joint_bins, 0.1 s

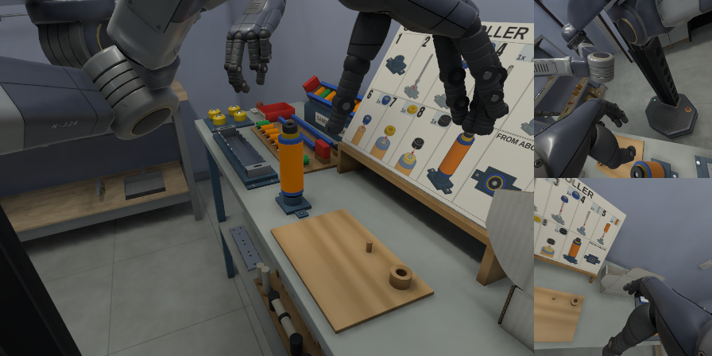R joints -65 82 50 100 -70 -98 -24, 491 -57 307, 0 0 -100, 100 0 0, 96, tips 15 -12 123, 21 106 124, 4 106 125, -13 107 122, -28 104 102. L joints 72 98 -73 96 139 -105 -84, 334 261 282, 0 -1 -100, 53 85 -1, 42, tips 15 -18 124, 24 -76 126, 7 -76 125, -10 -40 66, -22 -39 60. Torso joints 602. Base. Camera 379 -351 412, -4 88 -48, 100 1 -7

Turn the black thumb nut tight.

done
